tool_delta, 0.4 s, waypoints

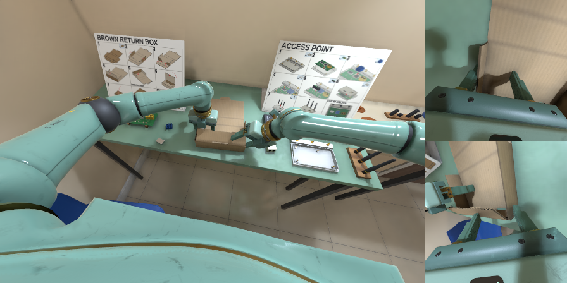R 113 471 306, -55 80 24, 82 57 -7, 68. L -36 517 391, 1 100 1, 99 -1 -16, 61. Base. Camera 1352, 0 84 54, 100 0 0

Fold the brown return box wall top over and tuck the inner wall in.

R509505511468487515494 L498500511502499500501 B500500500
